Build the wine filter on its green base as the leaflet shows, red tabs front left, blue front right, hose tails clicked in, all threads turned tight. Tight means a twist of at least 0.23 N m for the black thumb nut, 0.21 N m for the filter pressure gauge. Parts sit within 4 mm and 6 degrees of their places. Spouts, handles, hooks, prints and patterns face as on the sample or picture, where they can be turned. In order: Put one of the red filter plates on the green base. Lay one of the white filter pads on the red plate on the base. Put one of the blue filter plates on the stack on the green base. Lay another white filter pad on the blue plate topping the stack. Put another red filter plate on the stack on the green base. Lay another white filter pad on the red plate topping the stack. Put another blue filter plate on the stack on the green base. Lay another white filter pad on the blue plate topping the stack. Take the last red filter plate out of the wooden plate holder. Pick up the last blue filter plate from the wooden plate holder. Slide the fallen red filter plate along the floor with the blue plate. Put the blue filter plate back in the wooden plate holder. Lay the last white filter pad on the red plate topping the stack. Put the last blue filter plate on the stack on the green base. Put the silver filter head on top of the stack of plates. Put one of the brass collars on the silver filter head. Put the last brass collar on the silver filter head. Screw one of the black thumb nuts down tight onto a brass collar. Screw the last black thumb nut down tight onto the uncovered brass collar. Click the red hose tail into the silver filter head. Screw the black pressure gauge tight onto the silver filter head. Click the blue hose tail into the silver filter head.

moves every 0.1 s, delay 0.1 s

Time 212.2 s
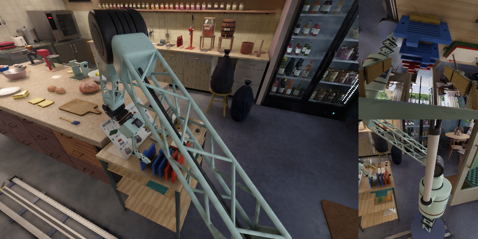C537 R470666399565570473539500592176e462516362 E484537

hold
R500501500
R501506501
R500512500
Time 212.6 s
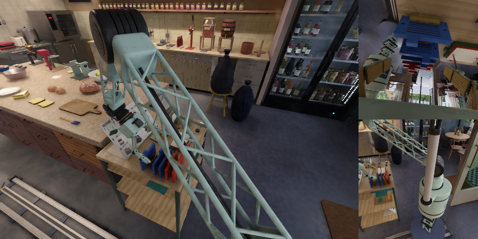C537 R470667399565571472539500592176e462516362 E484537

R500519500
R500522500
R500520501
R500514501
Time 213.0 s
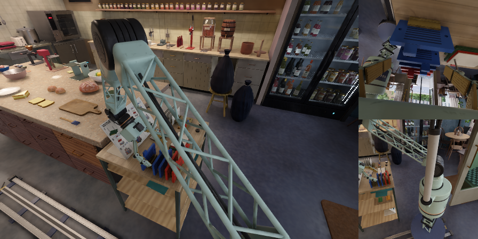C537 R470675399565571472540500592176e460521365 E484537

R500507500
hold
hold
R500500500500500500469
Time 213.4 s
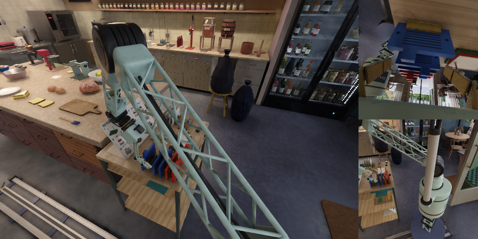C537 R470677399565571472539500592176e459524366 E484537

hold
hold
hold
hold
